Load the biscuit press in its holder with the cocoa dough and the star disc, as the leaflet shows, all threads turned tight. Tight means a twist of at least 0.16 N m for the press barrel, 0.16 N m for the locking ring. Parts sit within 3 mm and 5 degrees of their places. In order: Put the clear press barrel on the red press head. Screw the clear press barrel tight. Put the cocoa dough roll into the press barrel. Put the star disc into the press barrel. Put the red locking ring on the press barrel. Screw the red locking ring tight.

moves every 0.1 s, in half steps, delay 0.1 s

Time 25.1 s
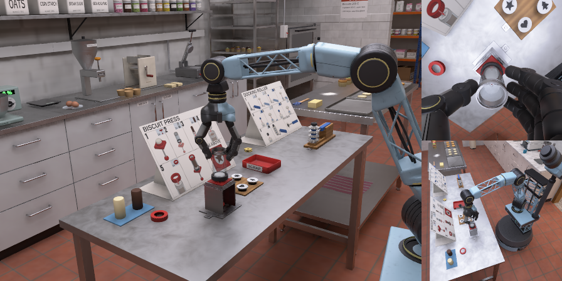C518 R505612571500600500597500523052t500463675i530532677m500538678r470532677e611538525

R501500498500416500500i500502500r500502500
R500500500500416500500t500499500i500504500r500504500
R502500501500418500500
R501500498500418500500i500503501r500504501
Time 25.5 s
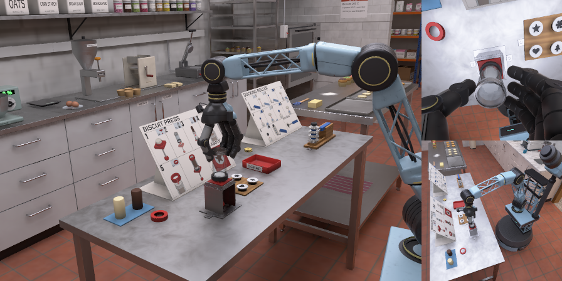C518 R505612570501600500565500576055t500460675i530536677m500538678r470536677e612538527

R503500499500416500500i500502501
R500502500500416500500
R500500500500418500500
R500500500500418500500
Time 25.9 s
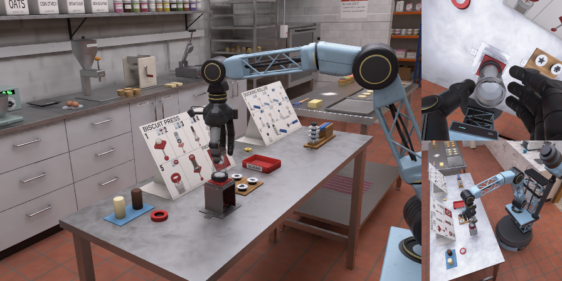C518 R505612570500600500500500600055t500460675i530538678m500538678r470538678e613537529

R502500501500418500500
R500500500500416500500t500500501
R500498500500416500500
R500500500500418500500
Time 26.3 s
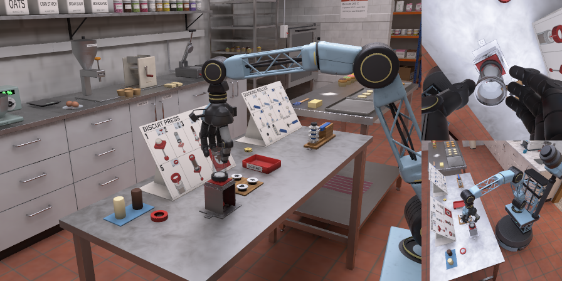C518 R505612570500600500440500580055t500460676i530538678m500538678r470538678e614537532

R500500500500418500500
R500500500500418500500
R500498500500416500500
R502500501500416500500
